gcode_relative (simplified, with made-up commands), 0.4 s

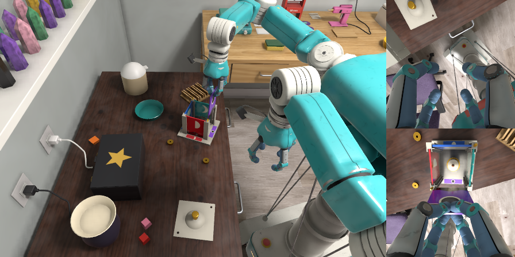R 374 -378 201, 6 6 -100, -99 -13 -7, 3, tips 0 -8 122, 7 0 123, 0 9 122, -9 0 122. L 358 -41 262, 0 1 -100, 0 -100 -1, 49, tips 0 32 123, 31 0 123, 0 -31 123, -31 0 123. Camera 650 272 775, -20 -65 -73, -96 29 1

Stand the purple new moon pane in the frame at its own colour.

T1 G91 G1 X-0.5 Y-1.6 Z-8.0 A-0.4 B0.3 C0.0 S0.0
T1 M100 (middle) 1.0 0.8 0.9
T2 G91 G1 X0.0 Y0.0 Z0.0 A0.0 B0.0 C0.0 S49.7
